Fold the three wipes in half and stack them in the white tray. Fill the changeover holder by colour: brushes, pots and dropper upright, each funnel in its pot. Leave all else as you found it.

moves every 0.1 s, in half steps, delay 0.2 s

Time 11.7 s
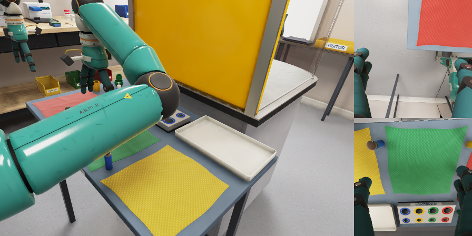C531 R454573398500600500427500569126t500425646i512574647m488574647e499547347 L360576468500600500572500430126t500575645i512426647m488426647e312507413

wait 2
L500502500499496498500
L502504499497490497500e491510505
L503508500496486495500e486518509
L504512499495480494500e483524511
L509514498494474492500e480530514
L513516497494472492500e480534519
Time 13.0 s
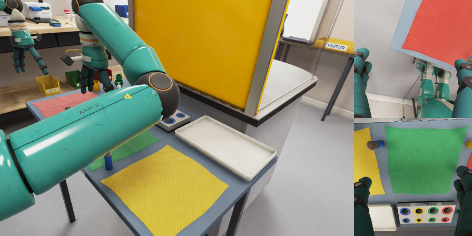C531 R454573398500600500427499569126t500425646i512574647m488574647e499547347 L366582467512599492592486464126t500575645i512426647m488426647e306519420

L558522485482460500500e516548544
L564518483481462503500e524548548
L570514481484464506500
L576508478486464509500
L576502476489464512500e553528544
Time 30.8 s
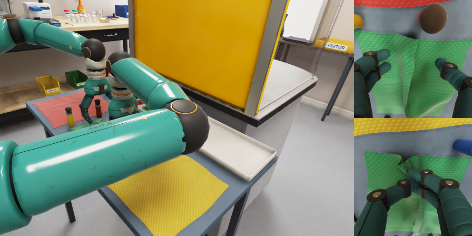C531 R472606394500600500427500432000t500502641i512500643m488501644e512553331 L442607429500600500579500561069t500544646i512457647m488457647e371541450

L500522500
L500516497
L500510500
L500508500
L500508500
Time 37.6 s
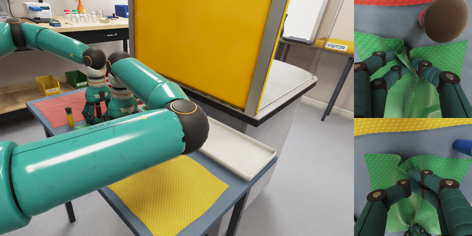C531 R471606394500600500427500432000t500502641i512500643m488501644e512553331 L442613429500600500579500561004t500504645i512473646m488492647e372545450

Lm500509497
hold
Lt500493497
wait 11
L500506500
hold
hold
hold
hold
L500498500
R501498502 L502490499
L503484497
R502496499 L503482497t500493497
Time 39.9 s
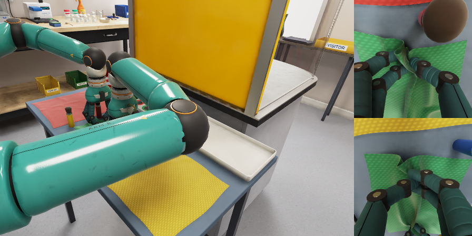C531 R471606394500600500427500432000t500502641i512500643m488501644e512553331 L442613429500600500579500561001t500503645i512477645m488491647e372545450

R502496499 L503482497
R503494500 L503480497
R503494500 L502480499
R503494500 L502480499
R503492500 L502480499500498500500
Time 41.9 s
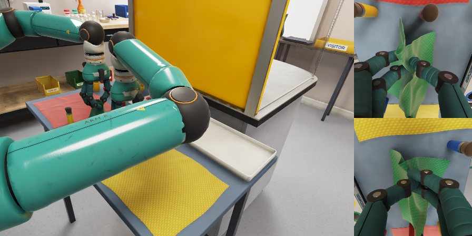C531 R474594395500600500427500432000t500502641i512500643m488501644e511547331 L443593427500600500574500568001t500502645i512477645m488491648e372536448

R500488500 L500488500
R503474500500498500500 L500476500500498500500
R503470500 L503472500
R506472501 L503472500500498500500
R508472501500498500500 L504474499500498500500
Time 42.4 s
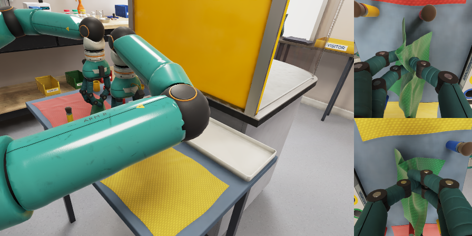C531 R474590395500600500427500431000t500502641i512500643m488501644e511546331 L444590428500600500573500568001t500502645i512477645m488491648e372535448

R508472501 L506476501e505482493
R508474504500498500500 L506476501501498502500
R510476502e497482497 L507476499500496500500
R513478503500498500500e498476494 L510478502
R517478504500498500500e498478494 L514480504500498500500
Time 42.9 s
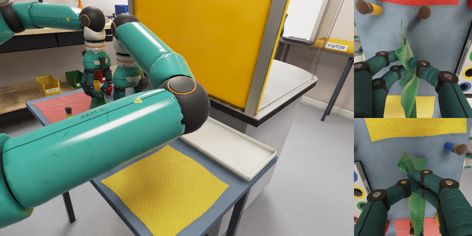C531 R477582395500600500428500430000t500502641i512500643m488501644e510541331 L445582427500600500571500570001t500502645i512477645m488491648e374531446

R521480506500498500500e496474495 L517482504
R525480508500498500500e496476495 L521480506500498500500
R529480510500498500500 L528480508500496500500
R532486510500498500500 L529484510
R533482511 L532484510500498500500
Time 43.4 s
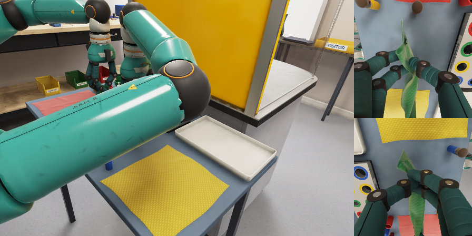C531 R483577397500600500430500429000t500502641i512500643m488501644e510536329 L450577429500600500570500572001t500502645i512477645m488491648e378529445

R533484511500498500500 L532486510
R521492506 L519490507
R507498502
L500500500
hold
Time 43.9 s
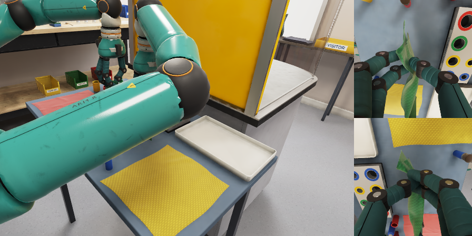C531 R489574399499600500431500428000t500502641i512500643m488501644e509535330 L456574431500600500569500572001t500502645i512477645m488491648e384528442

hold
hold
hold
hold
hold
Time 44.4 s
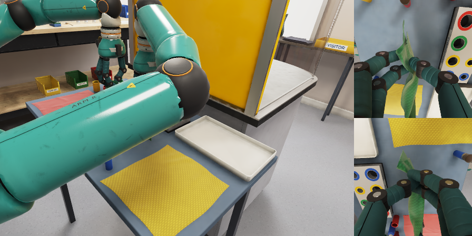C531 R489574399500600500431500428000t500502641i512500643m488501644e509535330 L456574431500600500569500572001t500502645i512477645m488491648e384528442

hold
hold
hold
hold
R486500486 L487500487
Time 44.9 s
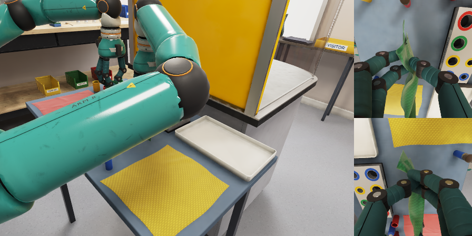C531 R489574399500600500431500428000t500502641i512500643m488501644e509535330 L456574431500600500569500572001t500502645i512477645m488491648e384528442

R471500475 L473500473
R467500470 L467498470
R468500472 L471500475
R474502475 L475502476
R476504478 L478502480
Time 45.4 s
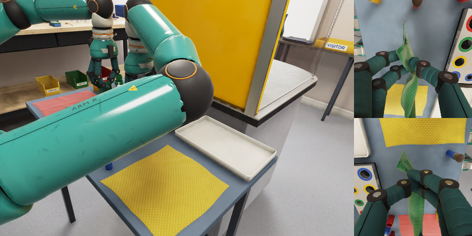C531 R482574393500600500431500428000t500502641i512500643m488501644e511535327 L450574425500600500569499572001t500502645i512477645m488491648e379528444

R478502480 L479502481
R479502481m500485492e502492490 L480502483
R482504484 L482502484
R483504486 L486502486
R485504489 L488504489
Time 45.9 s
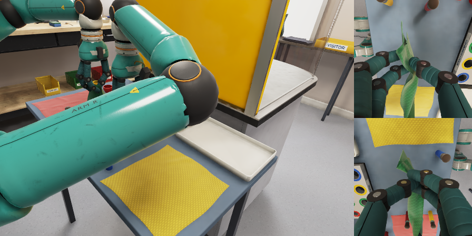C531 R477574388500600500431500428000t500502641i512499643m488501644e512535325 L445574421500600500569500573001t500502645i512477645m488491648e376527445

R489504491 L489504491
R491504492 L491504492
R492504494 L493504495
R495504497 L496506498
R499506498 L499506498
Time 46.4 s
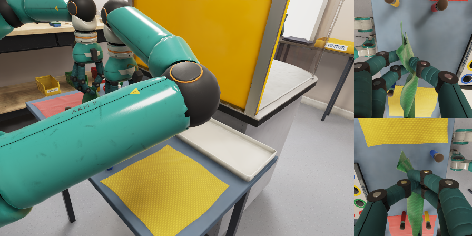C531 R473576386500600500431500428000t500502641i512499643m488501644e512534324 L442575418500600500569500573001t500502645i512477645m488491648e373527445

R501508502 L500508500
R503512503 L503512503
R505516506 L506516508
R508520509500498500500 L511520509
R512522514 L512524511
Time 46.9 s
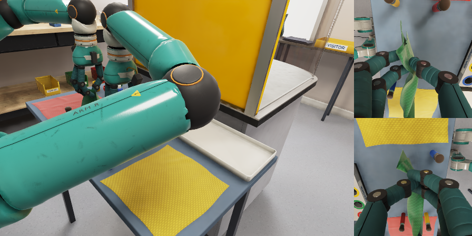C531 R473578386500600500431500428000t500502641i512499643m488501644e512536324 L442578418500600500569500572001t500502645i512477645m488491648e373528446

R514524514 L512524514
R513524513 L512522514
R512524514 L513524513
R512522514 L513522513e507502499
R514522514 L513522515e506506501
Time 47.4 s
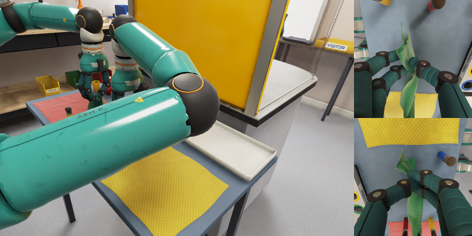C531 R477585390500600500431500427000t500502641i512499643m488501644e513540325 L445585422500600500569500572001t500502645i512477645m488491648e376532446

R516522516 L514522517e508510501
R517524517 L515524518
R518522519 L518524519
R518524519 L518524519
R517524520 L518524519
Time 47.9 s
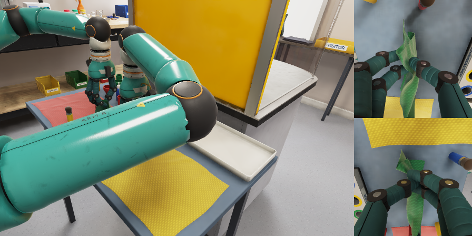C531 R482591394500600500431500427000t500502641i512499643m488501644e513544327 L450591426500600500569500572001t500502645i512477645m488491648e378535446

R517524520e496504508 L517524520
R518524519e496506508 L517524520
R518520519 L518522519
R517522517 L517522517
R516522516 L515522518
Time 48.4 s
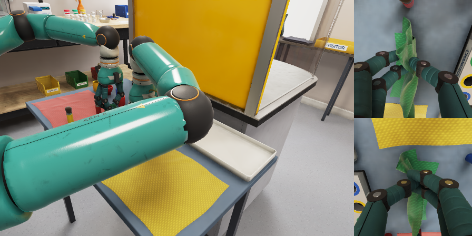C531 R486597399499600500431500427000t500502641i512499643m488501644e512547329 L455597432500600500569500572001t500502645i512477645m488491648e382538446

R516520516 L514520517
R513520515 L514520514
R513520515 L513518513
R514518514 L512518514
R513518513 L512518514
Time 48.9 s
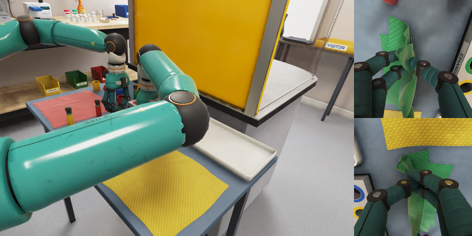C531 R490603403500600500431500427000t500502641i512499643m488501644e511549331 L458602436500600500569500572001t500502645i512477645m488491648e385541446

R512518514 L512518514
R512516514 L513518513
R512516511 L513516513
R512518511 L510516512
R510516512 L510516512
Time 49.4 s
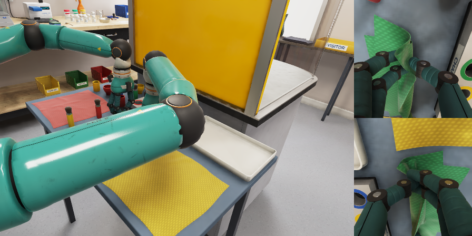C531 R494608407500600500431500427000t500502641i512499643m488501644e510553334 L462608440500600500569500572001t500502645i512477645m488491648e388545445

R510516512 L510514512
R511514509 L511512509
R507508505 L505508506
R503502503
L500500500
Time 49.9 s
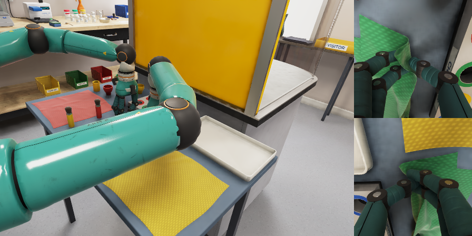C531 R497612410500600500431500427000t500502641i512499643m488501644e509555336 L465611442500600500569500572001t500502645i512477645m488491648e391547445

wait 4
Rt500512493i500492496m500489495
Rt500500499i500501500m500499499
Rt500490503i500509503m500507502
Rt500488504i500510503m500508502
Ri500509503
Rt500490504i500509503m500506502
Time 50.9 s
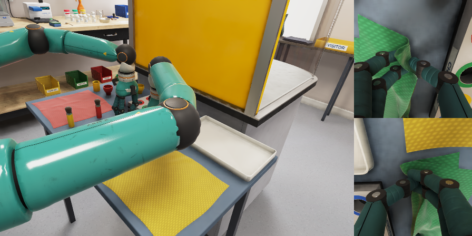C531 R497612410500600500431500427000t500499641i512501643m488504645e509555336 L465611442500600500569500572001t500502645i512477645m488491648e391547445

Rt500490504i500510503m500504501
hold
Rt500498500
R499500498t500498500i500502500m500502500
Rt500498500i500502500
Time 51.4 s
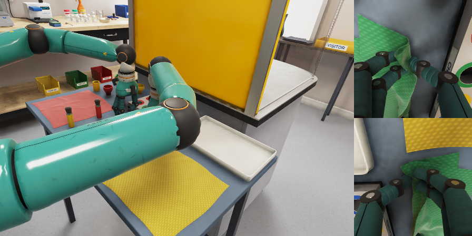C531 R497612410500600500431500427006t500488646i512511646m488511647e509555336 L465611442500600500569500572001t500502645i512477645m488491648e391547445

Rt500498500i500502500m500502500
R500498500t500497500i500503500m500503500
Rt500498500i500502500m500502500
hold
Rt500498500i500502500m500502500
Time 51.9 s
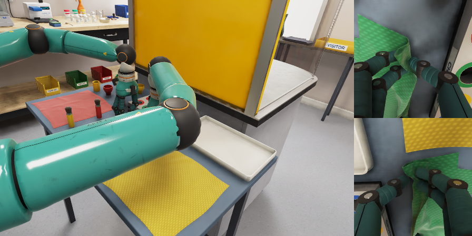C531 R496611410500600500431500427011t500485646i512514646m488514647e509555336 L465611442500600500569500572001t500502645i512477645m488491648e391547445

Rm500502500
R499498498t500498500i500502500m500502500
Rt500498500i500503500m500503500
Rt500498500i500502500
hold
Rt500498500i500502500m500502500
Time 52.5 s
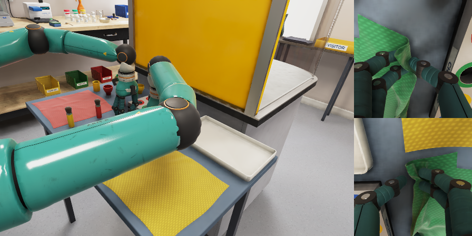C531 R496611410500600500431500427019t500481646i512518647m488518647e509555336 L465611442500600500569500572001t500502645i512477645m488491648e391547445

R499498498t500497500i500503500m500503500
Rt500498500
R497498500t500496500i500504500m500505500
R496498498t500498500i500502500m500502500
R495496497t500495500i500505500m500505500
R496496495t500498500i500502500m500502500
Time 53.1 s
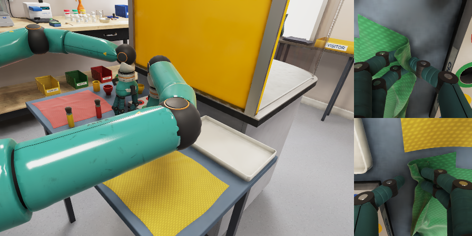C531 R496611410500600500431500427026t500478646i512521647m488521647e509554336 L465611442500600500569500572001t500502645i512477645m488491648e391547445

R493496495t500494500i500506500m500506500
R493496495t500498500i500502500m500502500
R493496495t500493500i500507500m500507500
R493496495t500498500i500502500m500502500
R492496496t500493500i500507500m500507500
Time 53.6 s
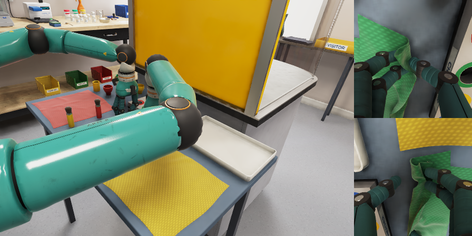C531 R494610408500600500431500427037t500472646i512526647m488526647e510554335 L465611442500600500569500572001t500502645i512477645m488491648e391547445

R492496496
R495496497e502490496
hold
hold
hold
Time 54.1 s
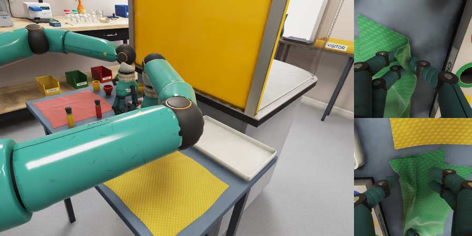C531 R492609407500600500431500427050t500465646i512533647m488533647e510553334 L465611442500600500569500572001t500502645i512477645m488491648e391547445

R498502501500502500500t500503500i500498500m500498500
Rt500505499i500497499m500497499
R497502503500502500500t500504500i500497500m500497500
R498504504t500505499i500496500m500496500
R500504503500502500500t500513496i500489498m500489498
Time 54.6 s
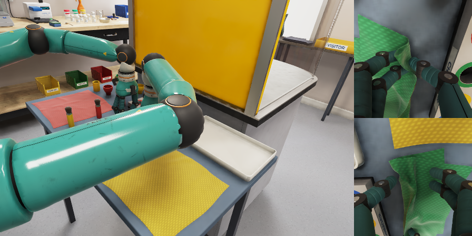C531 R492609407500600500431500428046t500468645i512532646m488532646e510553334 L465611442500600500569500572001t500502645i512477645m488491648e391547445

R498504501t500505500i500495500m500495500
R498504501500502500500t500502501i500496500m500496500
R498506501500504500500t500501501i500498500m500499500
R500506500t500508498i500493499m500493499
R500506500t500501500i500499500m500500501
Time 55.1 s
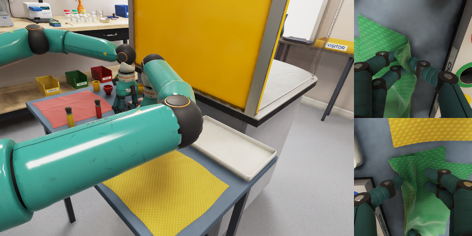C531 R492610408500600500429500429032t500475645i512525646m488525646e509553335 L465611442500600500569500572001t500502645i512477645m488491648e391547445

R500506500t500505499i500497500m500496500
R500508500t500495502i500503501m500502501
R500510500i500502501
R500510500
R500510500
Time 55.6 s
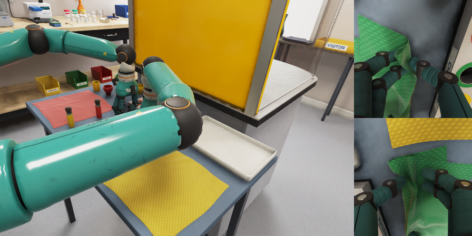C531 R492612408500600500428500430024t500480644i512521646m488521646e510554335 L465611442500600500569500572001t500502645i512477645m488491648e391547445

R500508500
R500506500
hold
hold
R501502502t500503499i500499500m500499500
Rt500506498i500496499m500496499
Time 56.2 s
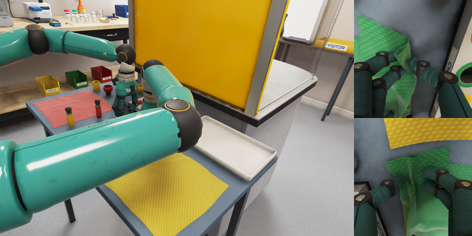C531 R492614408500600500428500430030t500475646i512523646m488523646e510555335 L465611442500600500569500572001t500502645i512477645m488491648e391547445

R503502503t500510497i500493498m500493498
R504502502t500510497i500492498m500492498
R504502502i500493499m500493499
R503500503t500505499i500495499m500495499
R503500503t500504499i500495499m500496499
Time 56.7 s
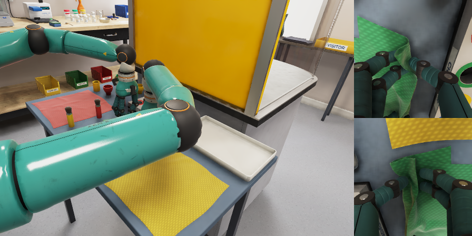C531 R492614409500600500428500430012t500486642i512516645m488515645e509555335 L465611442500600500569500572001t500502645i512477645m488491648e391547445

R503500503t500504499m500496499
R503500503t500503500i500496500
R503500503i500497500m500497500
Rt500502500i500497500m500497500
R501500502t500503500i500497500m500497500
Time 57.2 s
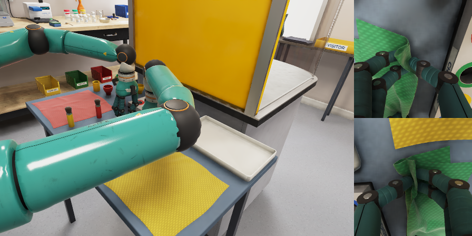C531 R493614409500600500428500430002t500491642i512511644m488511644e509556336 L465611442500600500569500572001t500502645i512477645m488491648e391547445

R501500502
hold
Rt500500501i500499500m500499501
Rt500498502i500500501m500500501
Rt500497502i500501501m500501501
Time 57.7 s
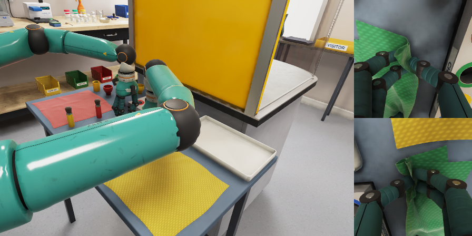C531 R493614410500600500428500430000t500492643i512509645m488509645e509556336 L465611442500600500569500572001t500502645i512477645m488491648e391547445

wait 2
Rm500501501
Rt500502499i500499500m500498500
Rt500505498i500497499m500496499
hold
Ri500497499
Rt500503499m500497499
hold
